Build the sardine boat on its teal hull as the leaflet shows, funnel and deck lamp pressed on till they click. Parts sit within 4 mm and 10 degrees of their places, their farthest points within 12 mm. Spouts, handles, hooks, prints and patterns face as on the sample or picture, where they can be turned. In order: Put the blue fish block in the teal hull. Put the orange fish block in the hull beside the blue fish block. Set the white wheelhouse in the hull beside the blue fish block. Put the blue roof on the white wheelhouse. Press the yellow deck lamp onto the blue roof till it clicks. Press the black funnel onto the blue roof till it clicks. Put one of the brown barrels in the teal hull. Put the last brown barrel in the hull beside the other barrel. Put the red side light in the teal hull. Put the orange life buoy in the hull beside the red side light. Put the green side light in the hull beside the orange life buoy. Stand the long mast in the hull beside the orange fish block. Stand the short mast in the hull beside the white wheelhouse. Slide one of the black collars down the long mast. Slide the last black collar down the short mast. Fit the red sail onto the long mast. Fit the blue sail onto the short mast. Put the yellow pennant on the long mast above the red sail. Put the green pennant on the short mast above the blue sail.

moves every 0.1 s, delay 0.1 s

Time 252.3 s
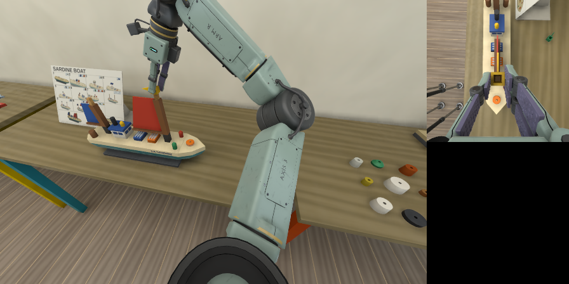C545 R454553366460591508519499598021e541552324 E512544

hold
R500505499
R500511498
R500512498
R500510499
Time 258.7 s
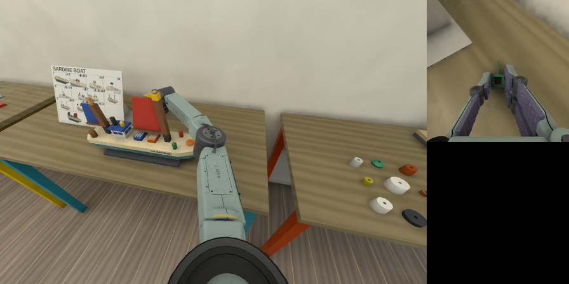C545 R417627443453571553575500567021e497588336 E512544

R500489500
R499476498500499500500
R496463492500495500500
R491458483500489500500
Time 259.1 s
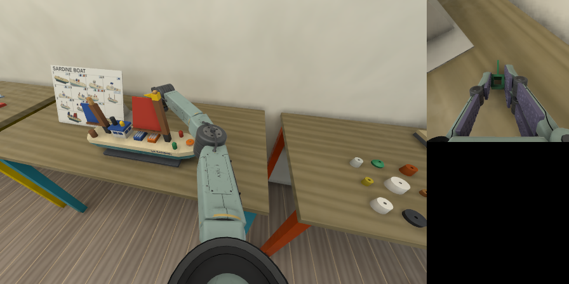C545 R417622443453571552574500567021e498585336 E512544

R485453474500482500500
R480451466500477500500
R477451461500474501500
R476452459500473501500
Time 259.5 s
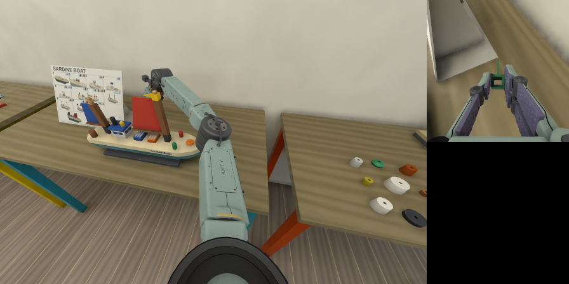C545 R411604432442571540557500582021e500578337 E512544

R476455458499475500500
R476454456499478500500
R476455457500486500500
R476456458500493500500
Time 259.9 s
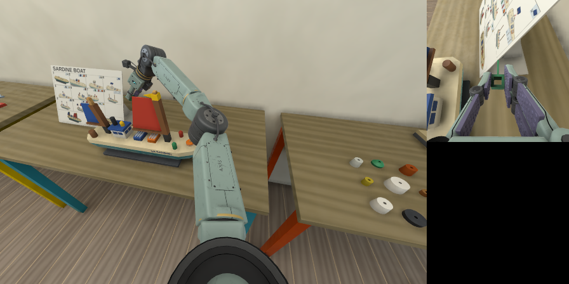C545 R402584414431571517525500597021e496570336 E512544

R475456457
R476457458e496483496
R476459457
R476464458499499500500
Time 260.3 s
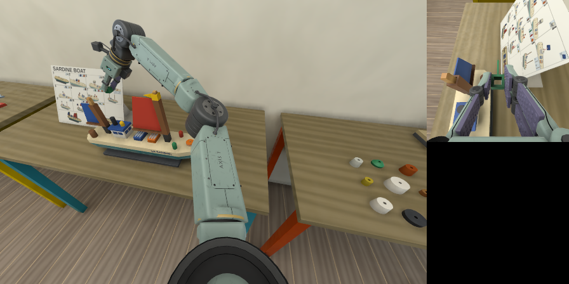C545 R392565396430571514519500598021e495561334 E512544

R479474464
R484487472
R490503483
R496513493
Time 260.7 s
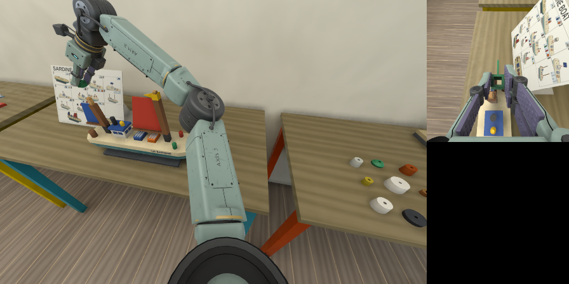C545 R383554381431571513519501598021e493555332 E512544

R499512499
hold
hold
hold
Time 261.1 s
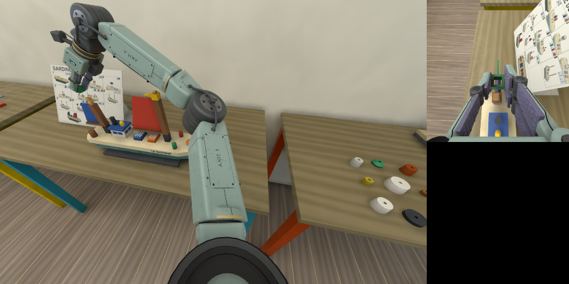C545 R382557379430571512518501598021e494558333 E512544

R505502498
R510505496
R512506495
R509506496
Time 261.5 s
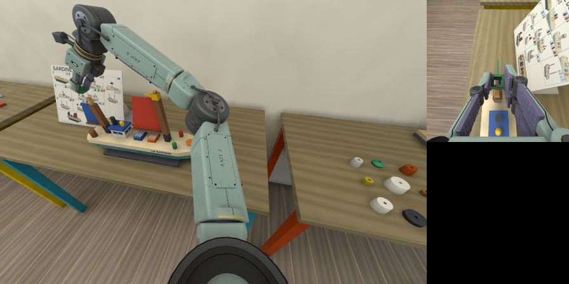C545 R384558378430571513519501598021e497558334 E512544

R506507498
R503508499500500500500
R501510500
R500511500
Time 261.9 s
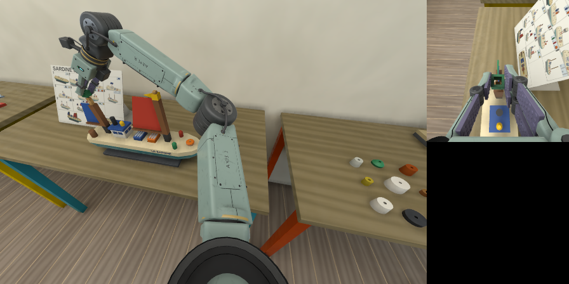C545 R387561377430570513519501598021e502561335 E512544

R500507500
R500503500
hold
hold
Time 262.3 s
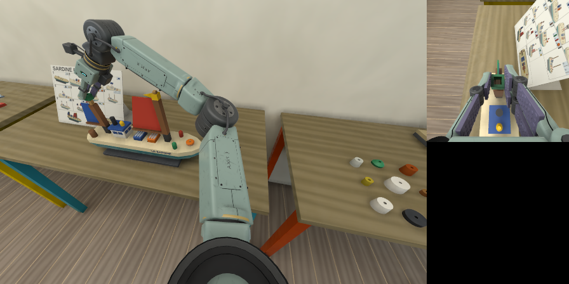C545 R387564377430571513519501598021e503563335 E512544

R500505500
R500510501
R500512502
R500511502
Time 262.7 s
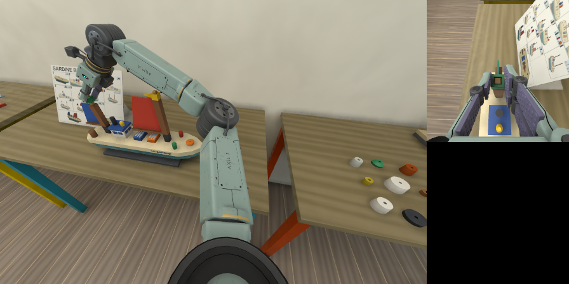C545 R387567377430570513519501598021e503564335 E512544

hold
hold
R500501500
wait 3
R500501500500500500511
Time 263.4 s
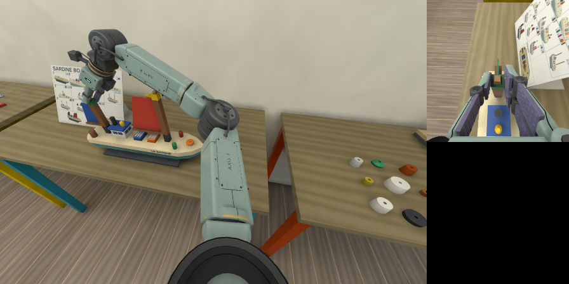C545 R387569377430570513519501598021e504565336 E512544

hold
hold
hold
hold
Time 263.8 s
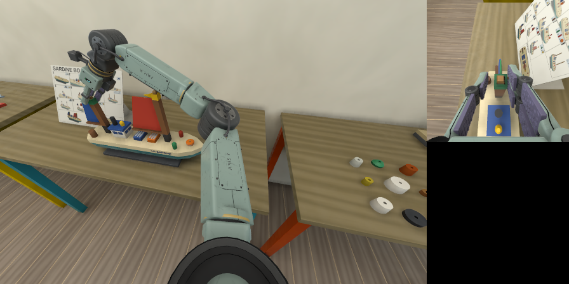C545 R387569377430570513519500598032e504565336 E512544

hold
hold
R500499500
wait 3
R506493499
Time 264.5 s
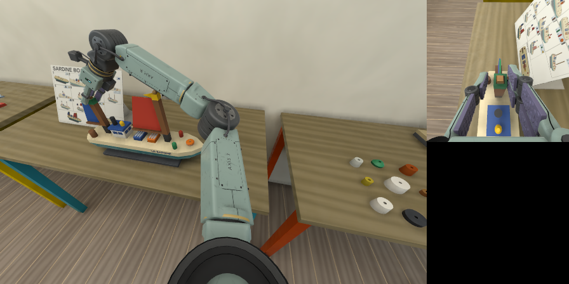C545 R387569377430570513519501598032e504565336 E512544

R512487498500500500503
R513485497
R508486498500500500529
R499482501
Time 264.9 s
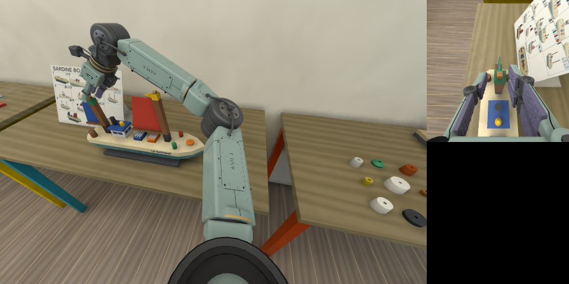C545 R391565377430570513519500598035e506564335 E512544

R491478502500499500540
R483474502500499500535
R479470504
R480474504
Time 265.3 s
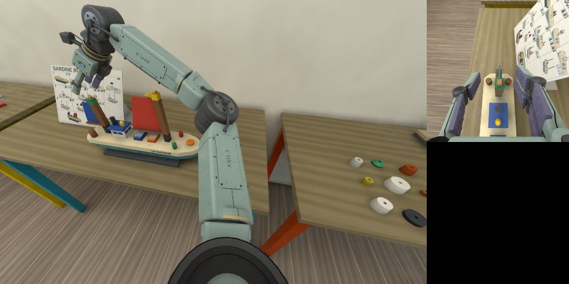C545 R388556377430570512518501598062e501558334 E512544

R485482503
R492490502
hold
hold
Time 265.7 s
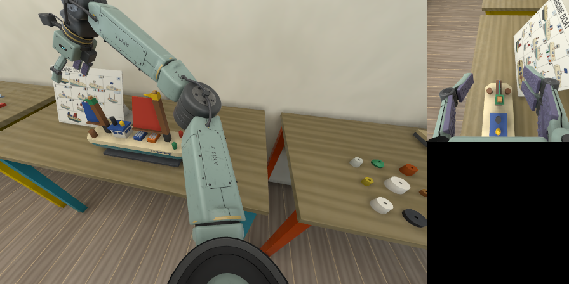C545 R381548379430570512518501598080e490551331 E512544

hold
hold
hold
hold
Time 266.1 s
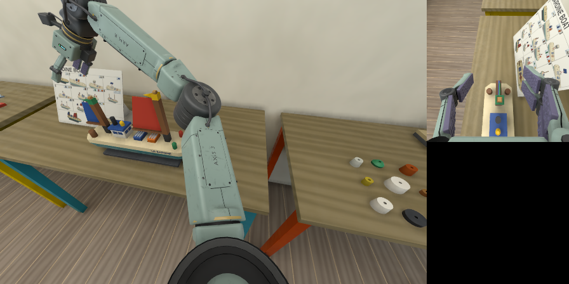C545 R381548379430570512518500598080e491551331 E512544

hold
hold
hold
hold
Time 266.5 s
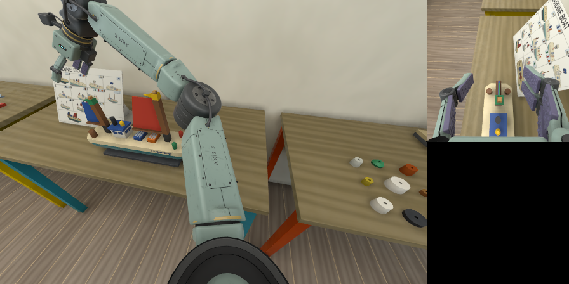C545 R381548379430570513518500598080e491551331 E512544

hold
hold
hold
hold
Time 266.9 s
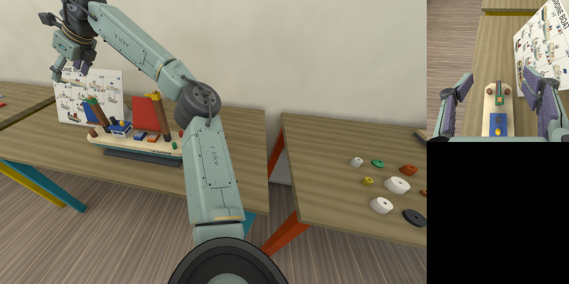C545 R381548379430570512518500598080e491551331 E512544

done
